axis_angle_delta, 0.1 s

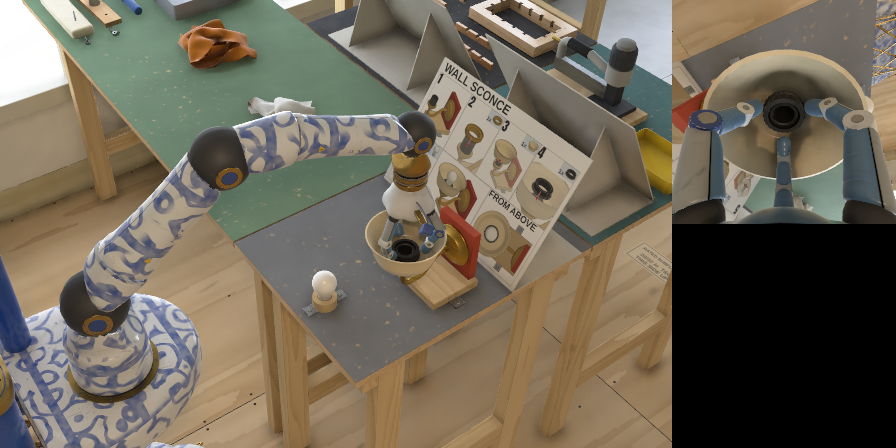R 593 -148 150, 0 0 -100, -65 76 0, 55, tips 0 -36 147, 31 18 146, -31 18 147. Base. Camera -164 -1002 1266, 42 60 -69, 82 -58 0

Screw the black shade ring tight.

position: -0.1 -0.1 -0.4; rotation: 0.00 0.00 1.00 21.5; gripper: 5.5; thumb: 0.0 0.1 0.0; index: 0.0 0.0 0.0; middle: 0.1 0.0 0.0
base: 0.0 0.0 0.0
